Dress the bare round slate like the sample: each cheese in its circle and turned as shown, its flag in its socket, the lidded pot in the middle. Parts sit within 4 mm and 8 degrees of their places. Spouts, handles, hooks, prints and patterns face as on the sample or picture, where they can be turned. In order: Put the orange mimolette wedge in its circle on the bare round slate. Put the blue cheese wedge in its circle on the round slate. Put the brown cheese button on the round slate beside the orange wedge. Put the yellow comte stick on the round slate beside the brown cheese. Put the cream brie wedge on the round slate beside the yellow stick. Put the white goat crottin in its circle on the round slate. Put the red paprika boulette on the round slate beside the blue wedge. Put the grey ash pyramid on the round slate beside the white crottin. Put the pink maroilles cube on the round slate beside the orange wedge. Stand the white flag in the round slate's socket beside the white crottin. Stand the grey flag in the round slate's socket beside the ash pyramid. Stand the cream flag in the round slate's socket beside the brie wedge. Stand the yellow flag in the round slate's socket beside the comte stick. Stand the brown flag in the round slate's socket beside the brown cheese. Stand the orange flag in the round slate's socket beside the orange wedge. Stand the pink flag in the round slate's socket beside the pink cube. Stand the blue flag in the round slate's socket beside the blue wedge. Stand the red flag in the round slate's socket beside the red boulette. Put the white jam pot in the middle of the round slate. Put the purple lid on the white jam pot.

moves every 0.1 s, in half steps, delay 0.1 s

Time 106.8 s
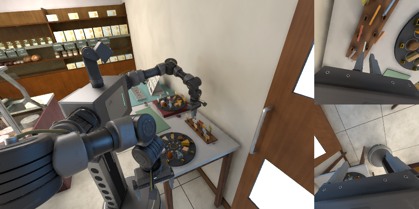C530 R485632318500600500405500470110e440544280 L558674488499600500419499442017e516576523

L502518500
L500510500
L500506500
L500504500
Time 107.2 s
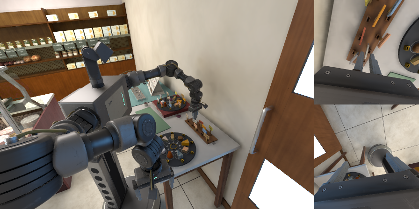C530 R485632318500600500405500470110e440544280 L559678488500600500418500442017e517579521

hold
hold
hold
L500506498
L502514496
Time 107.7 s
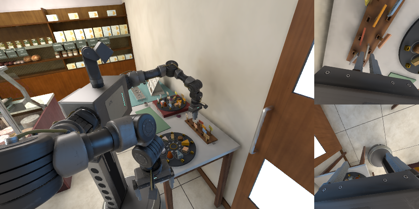C530 R485632318500600500405500470110e440544280 L559679488500600500418500442017e517579521

L502528496
L502536498
L500534500
L500524500
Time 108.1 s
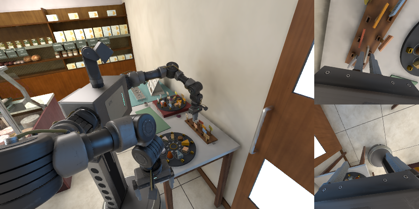C530 R485632318500600500405500470110e440544280 L560683487500600500418500442017e518582520

hold
hold
hold
L500500500500500500493
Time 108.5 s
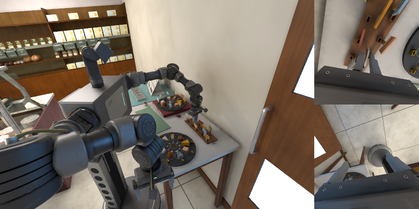C530 R485632318500600500405500470110e440544280 L560686487500600500418500442017e518584519

hold
hold
L500500500500500500497
hold
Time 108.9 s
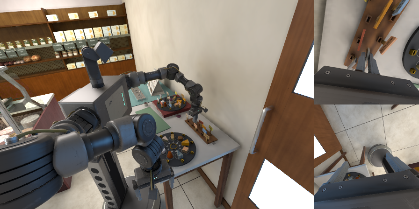C530 R485632318500600500405500470110e440544280 L560686487500600500418500442005e518584519

L498500500500500500497
hold
hold
L500500500500500500504
hold
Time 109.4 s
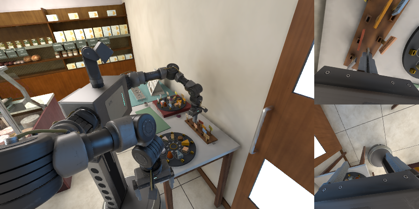C530 R485632318500600500405500470110e440544280 L560686487500600500418500442004e518584519

hold
hold
hold
L500482500
L500460500
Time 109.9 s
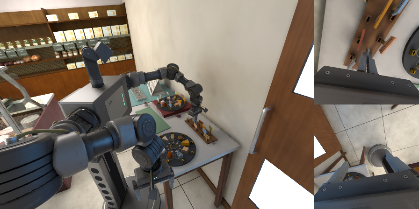C530 R485632318500600500405500470110e440544280 L560686487500600500418500442004e518584519

L494424496
L483400487500498500500
L455408459500496500500e489436507
L422438431500496502500
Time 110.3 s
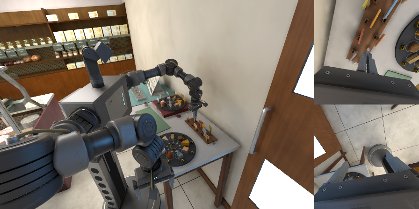C530 R485632318500600500405500470110e440544280 L558671486501600500419501442004e516576522

L402470411500494502500
L396490405500492502500
L392500403500492502500
L392502403500490502500
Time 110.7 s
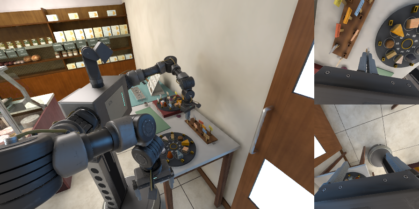C530 R485632318500600500405500470110e440544280 L539665468500600500422500438004e516570520

L390502403500488502500e523500427
L390500403500488500500e522498407
L390500401500488500500e521500395
L392500403500488502500e516502385
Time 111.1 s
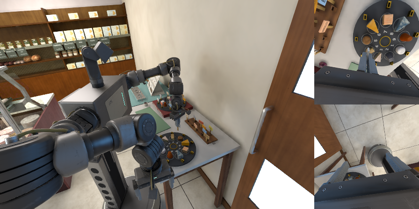C530 R485632318500600500405500470110e440544280 L517665449501600500426501432004e520570506

L394500403500490502500
L392500405500490502500
L392500403498492500500
L396506407498492500500
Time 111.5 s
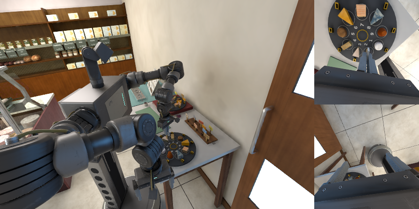C530 R485632318500600500405500470110e440544280 L496665430500600501431500427004e522571481

L413534422500494500500
L432562441
L464568468e488556441
L487554489498498500500
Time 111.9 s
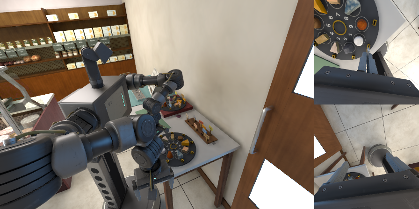C530 R485632318500600500405500470110e440544280 L479675415500600501434501425004e518580453

L500534500
L500522502
L500512500
hold
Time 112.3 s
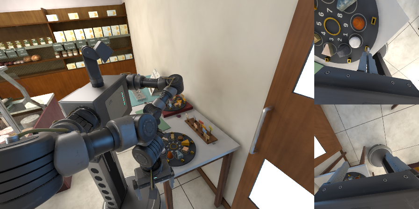C530 R485632319500600500405500470110e440544280 L479680415500600500434500425004e518584452

L500502500
hold
hold
hold
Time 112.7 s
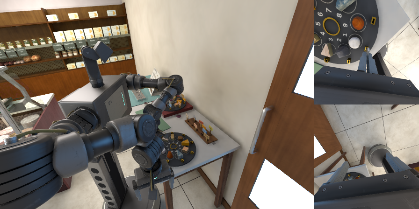C530 R485632318500600500405500470110e440544280 L479680415500600500434500425004e518585452

hold
L500502500
L500508500
L500512502
L500512502
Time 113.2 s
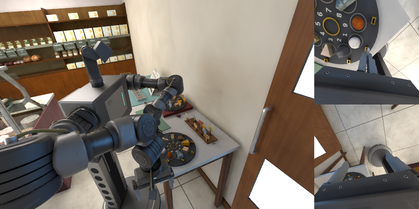C530 R485632318500600500405500470110e440544280 L479681415500600500434500425004e518586453

L502512500
L500512500
L500512500
L500512502
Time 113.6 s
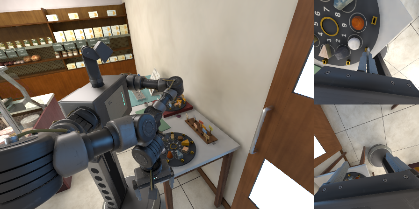C530 R485632318500600500405500470110e440544280 L479684415500600500434500425004e518588453

L500512502
L500510500
hold
hold
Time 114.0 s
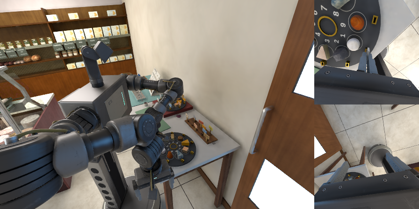C530 R485632318500600500405500470110e440544280 L479686415500600500434500425004e518590453

L500502500500500500513
hold
hold
hold
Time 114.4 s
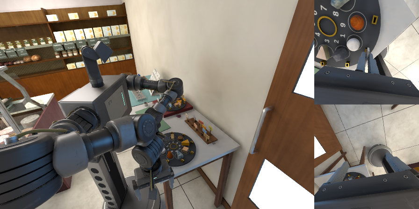C530 R485632318500600500405500470110e440544280 L479686415500600500434500425016e518590453

hold
hold
hold
hold
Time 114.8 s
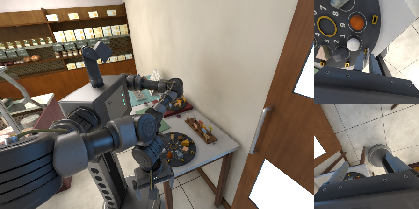C530 R485632318500600500405500470110e440544280 L479686415500600500434500425017e518590453

hold
hold
hold
L500482500
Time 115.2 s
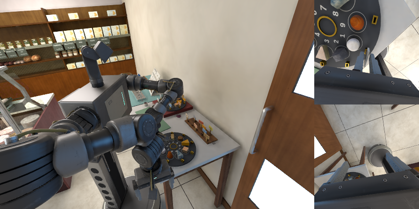C530 R485632318500600500405500470110e440544280 L479686415500600500434500425017e518590453

L502460504
L513428515500504500500
L530412532500508500500
L558432560500512502500
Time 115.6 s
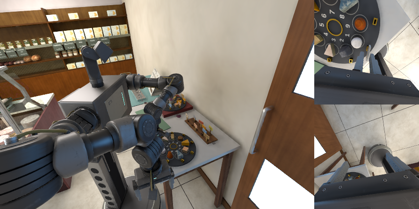C530 R485632318500600500405500470110e440544280 L481676417500600500433500426017e518584454

L582466588500514502500
L599490605500518502500
L601500609500522500500e508486651
L601502607500528500500
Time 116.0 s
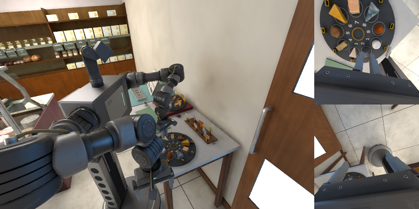C530 R485632318500600500405500470110e440544280 L497669434499600500425499433017e523575478

L601500605500532498500
L599498605500534500500
L601500607502534500500
L601500605500534500500
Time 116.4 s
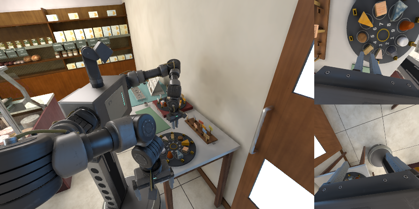C530 R485632318500600500405500470110e440544280 L517670455499600500413499451017e521573506

L601500605500534498500e471492578
L601500605500532498500e474492562
L599500603500530498500e477492551
L599498603500524498500
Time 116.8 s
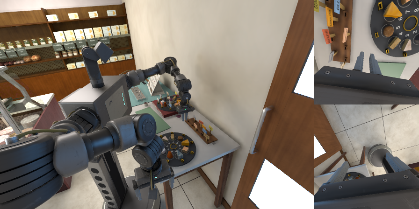C530 R485632318500600500405500470110e440544280 L540670478499600500404499473017e514572525

L599502605502522500500
L596510599502518500500
L585520586500514498500e504528500
L554532556500508498500e506538498
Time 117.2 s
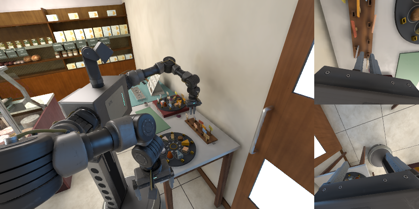C530 R485632318500600500405500470110e440544280 L557671496499600500401499484017e513573528

L524538526
L506532504
L500522498
L498512496
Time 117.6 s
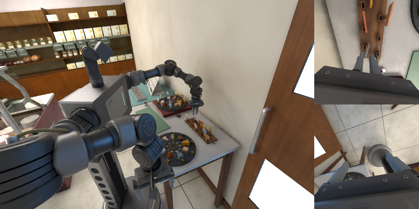C530 R485632318500600500405500470110e440544280 L562677501499600500401499487017e514579527

L498508498
hold
hold
hold
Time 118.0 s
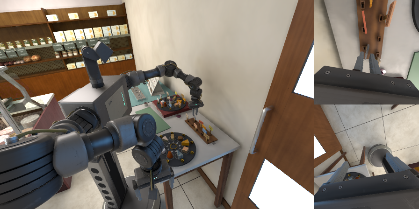C530 R485632318500600500405500470110e440544280 L562679501500600500401500487017e514580527

L500506498
L500514498
L500528498
L500534500
L498532500
